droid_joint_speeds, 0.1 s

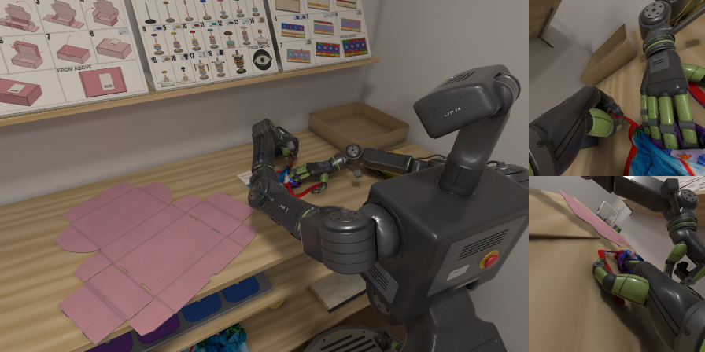R joints 58 29 -67 71 118 -46 -67, 549 -13 716, 8 44 -89, 18 88 45, 54, tips 79 64 80, 23 127 113, 4 140 114, -16 129 111, -33 116 94. L joints 67 6 -40 47 74 -67 -49, 656 1 796, 12 -18 -98, -35 91 -21, 0, tips 21 -42 124, 21 -56 125, 6 -38 67, -10 -38 58, -21 -38 55. Torso joints 263. Base. Camera -291 546 1466, 75 -34 -57, -40 -91 2

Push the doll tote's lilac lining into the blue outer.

[0.04, 0.07, -0.04, 0.17, -0.11, 0.10, 0.14, 0.42, 0.008, 0.002, -0.012, 0.000, 0.000, 0.000, 0.000, 0.000, 0.000, 0.000, 0.000, 0.000, 0.000, 0.000, 0.000, 0.00, 0.04, 0.00, 0.12, -0.01, -0.04, 0.09, 1.00, 0.000, 0.000, 0.000, 0.000, 0.000, 0.000, 0.000, 0.000, 0.000, 0.000, 0.000, 0.000, 0.000, 0.000, 0.000, 0.000, 0.000, 0.000, 0.00]
